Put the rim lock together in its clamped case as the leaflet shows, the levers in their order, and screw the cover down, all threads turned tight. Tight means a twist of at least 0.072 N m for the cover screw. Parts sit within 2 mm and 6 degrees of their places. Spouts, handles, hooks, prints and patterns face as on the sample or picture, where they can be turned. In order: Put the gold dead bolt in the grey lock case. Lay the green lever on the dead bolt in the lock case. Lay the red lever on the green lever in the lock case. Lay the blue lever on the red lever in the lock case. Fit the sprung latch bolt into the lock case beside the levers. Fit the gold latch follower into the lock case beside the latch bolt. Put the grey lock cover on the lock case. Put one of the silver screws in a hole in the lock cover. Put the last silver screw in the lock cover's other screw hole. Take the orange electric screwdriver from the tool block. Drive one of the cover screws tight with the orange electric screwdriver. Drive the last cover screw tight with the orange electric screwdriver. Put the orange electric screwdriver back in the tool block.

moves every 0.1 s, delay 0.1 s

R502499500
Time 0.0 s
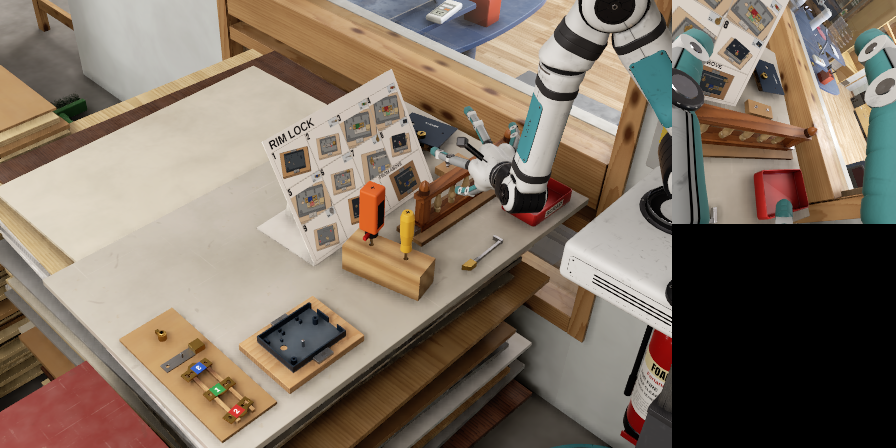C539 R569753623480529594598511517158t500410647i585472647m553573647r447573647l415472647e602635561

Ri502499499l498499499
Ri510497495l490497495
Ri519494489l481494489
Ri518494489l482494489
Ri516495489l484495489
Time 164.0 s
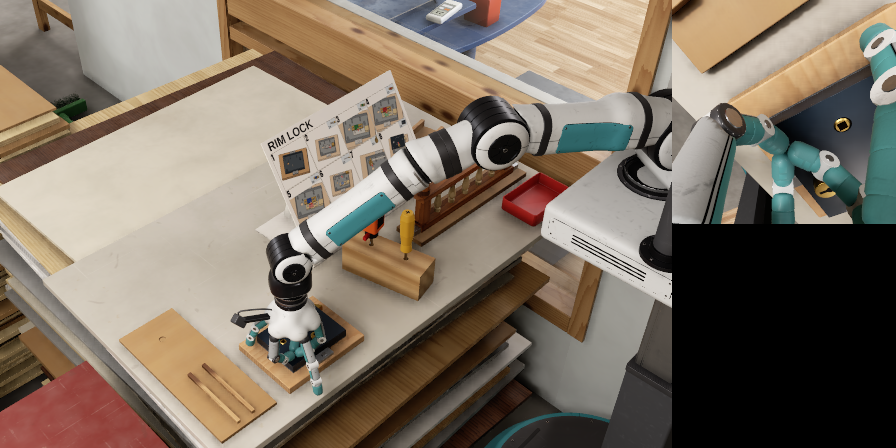C539 R476807530500600500566500575003t500492634i589471645m507508633r493508633l411471645e563695554

hold
R502501500
hold
hold
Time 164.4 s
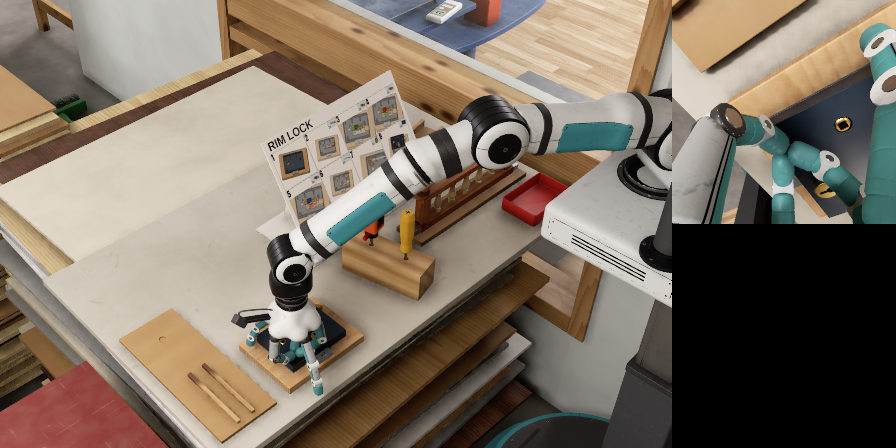C539 R476807530500600500566500575003t500492633i589471645m507508633r493508633l411471645e563695554

R502500500
R502498500
R501498501
hold
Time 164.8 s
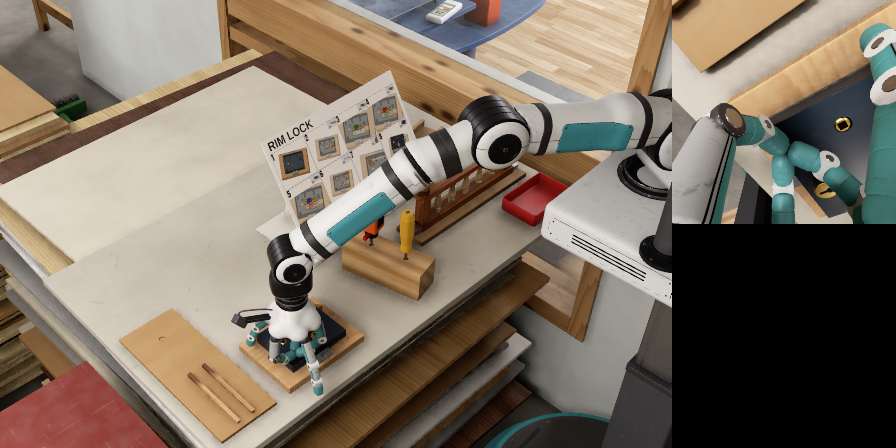C539 R476807530500600500566500575003t500492633i589471645m507508633r493508633l411471645e563695554

R502499501
hold
R501500500
hold
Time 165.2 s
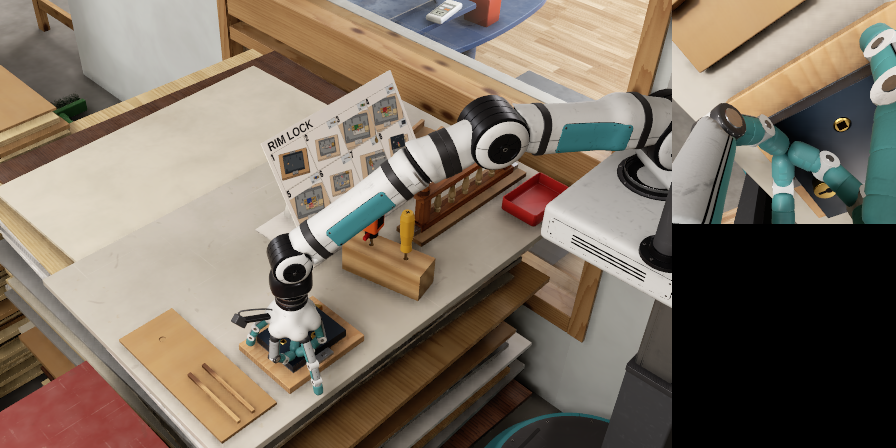C539 R476807530500600500566500575003t500492633i589471645m507508633r493508633l411471645e563694555

R501500499
R501501499
hold
hold
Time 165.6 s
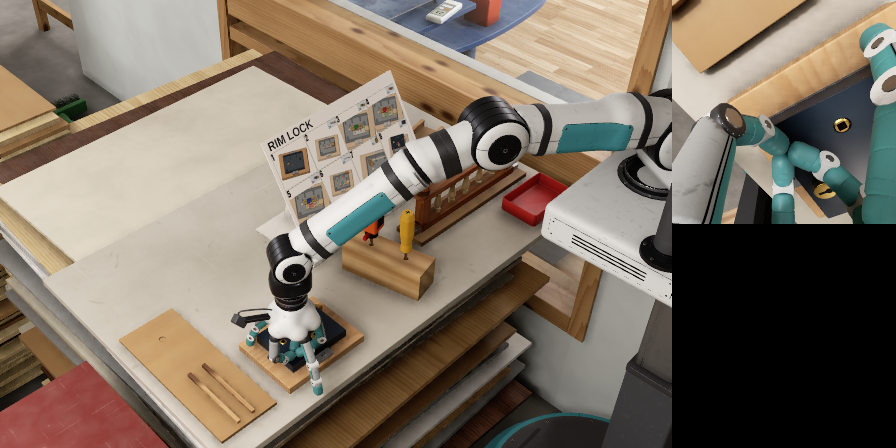C539 R476807530500600500566500575003t500492633i589471645m507508633r493508633l411471645e563695554

R501500500t500501499m498499499r502498499
Rt500500501m500499500r500499500
Rt500499500m500501500r500501500
Rm501501500r499501500
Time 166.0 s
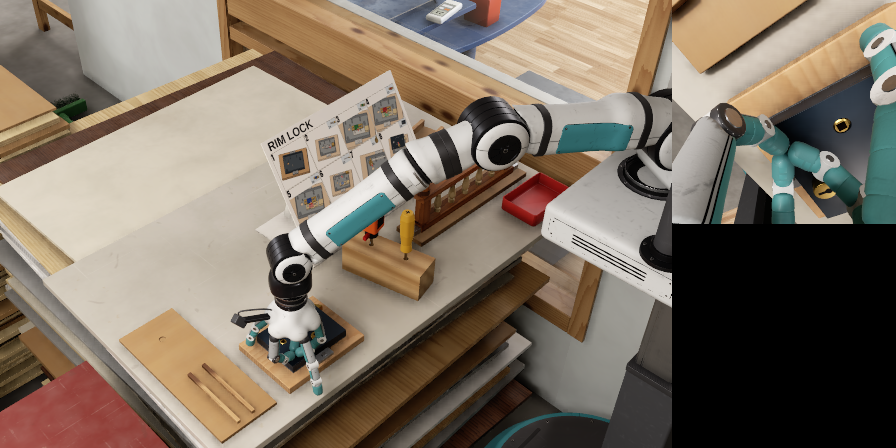C539 R476807530500600500566500575004t500492633i589471645m507508633r493508633l411471645e563695554

Rt500498500r499501500
R502501501t500498500i502500499m501502500r499501500l498500499
Rt500494500i504499498m503505500r497505500l496499498
Rt500494499i514496493r497506500l488496493
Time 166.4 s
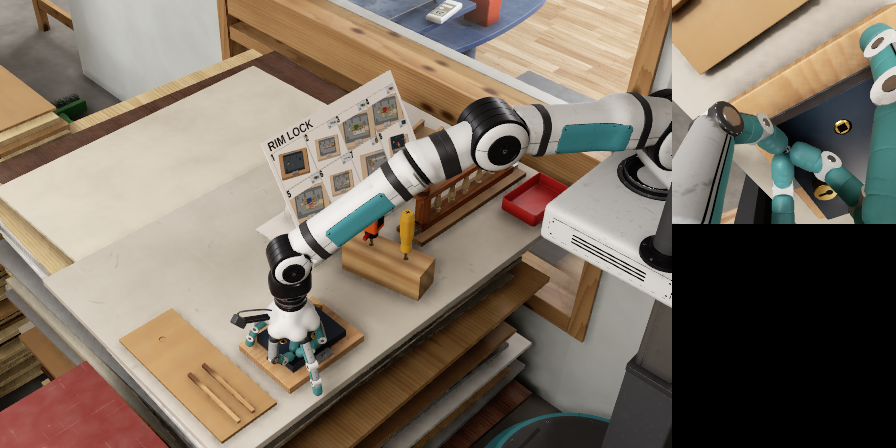C539 R476808530500600500566500575007t500490633i589471645m508510633r492509632l410471645e563695555

Ri514495492m502503500r497506500l484495490
Ri516495489m500501500r499502500l485495490
Rt500501500i513496490m498499500r501499500l487496490
R501498499t500501500m499500500r500499500
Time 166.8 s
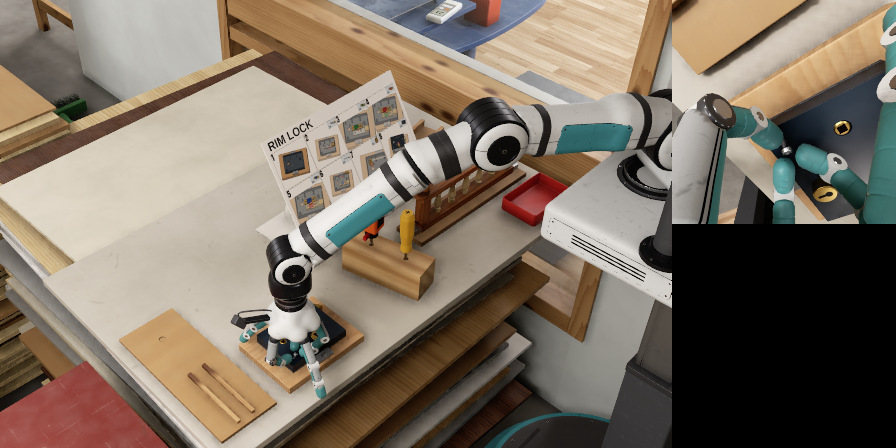C539 R476808530500600500566500575018t500485632i603466637m511514633r489515632l395466636e563695555

R500499498t500503498i501500499m498498498r501498498l499499499
R500499498t500501500i501500499m499498500r501498500l498499498
R500499498m500499500r501500500
R499498498t500502499i499500501m499498499r501499499l502501502
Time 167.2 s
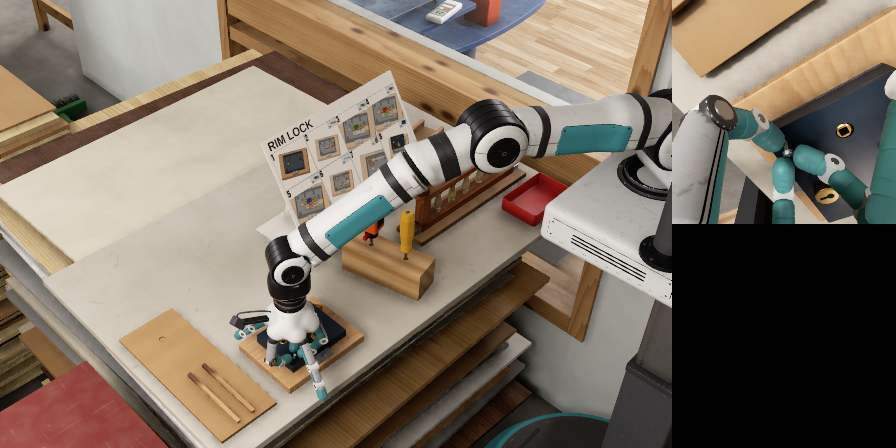C539 R476808530500600500566500575014t500487631i610464631m509512632r490513631l389464631e563696554

Ri494502505l506502505
Rr502498499
Rt500501499i494502505m499499499l506502505
R503499501t500501499i494502505m499499499l506502505
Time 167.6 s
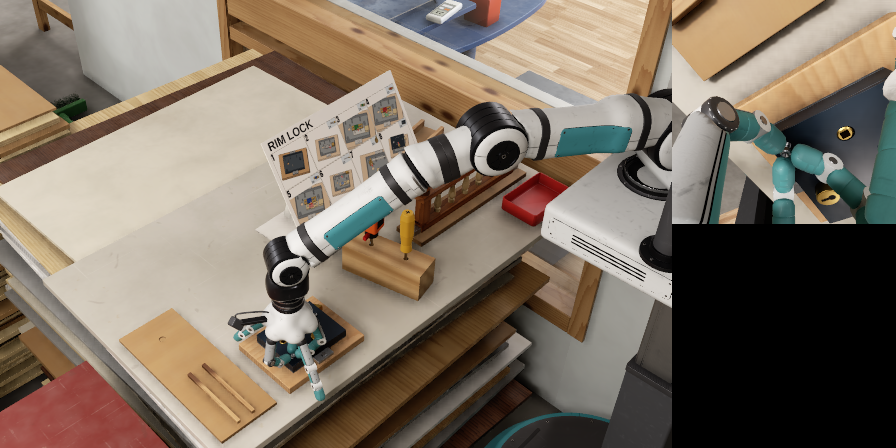C539 R475808529500600500566500575011t500488631i607465634m508511631r491512631l393465634e562698554

R504498502t500497502i507498494m500501502r499501502l493498494
R505498503i508497493r500500502
R504498503
R504499502
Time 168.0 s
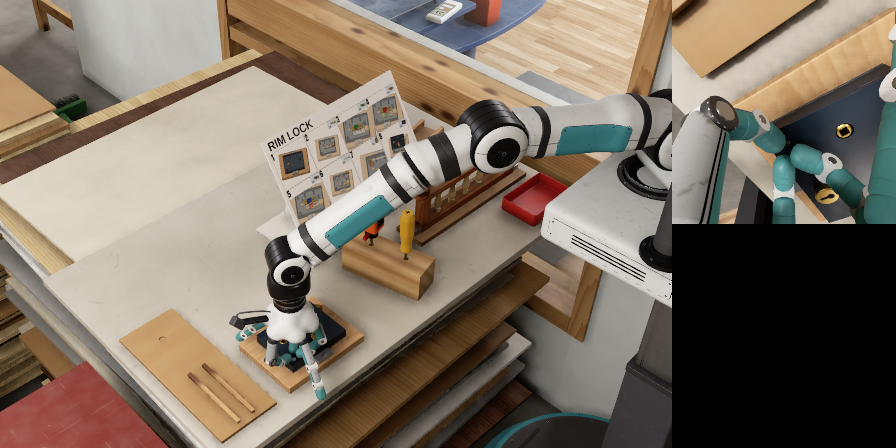C539 R476808530500600500566500575012t500487632i609465632m508511632r491512632l391465632e563696554

R503499501
hold
hold
R502497501t500501500
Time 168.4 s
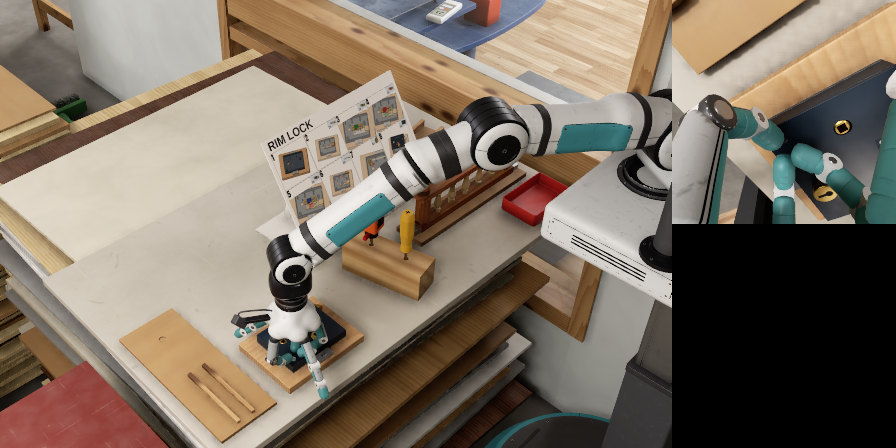C539 R476808530500600500566500575012t500486632i612463630m508511633r492511633l387463629e563695555

R502494501t500498501m501502500r499502500
R502490500500499500500m502502500
R502487500500497500500t500498500
R502486500500489500500r499501500
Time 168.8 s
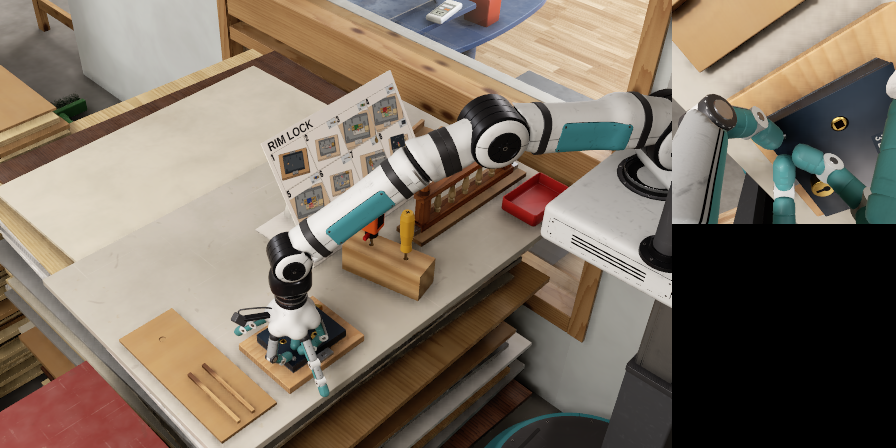C539 R476806530500600500566500575015t500484633i612463630m509513633r491513633l387463629e563694555

R502487500500479500500
R502489499500471500500
R501490499500466500500
R501492499500464500500
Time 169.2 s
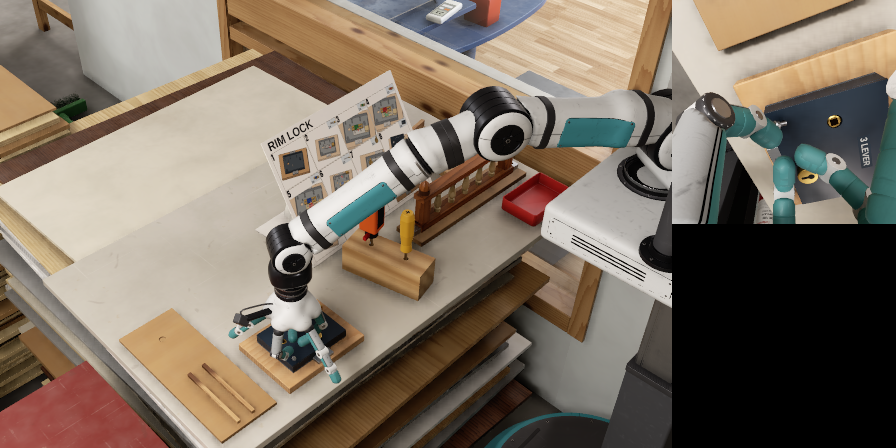C539 R476801530500600500543500590017t500484633i612463630m510513633r490513633l387463629e564690555

R502494500500464500500
R502495500500464500500
R502495500500463500500
R502495499500463500500
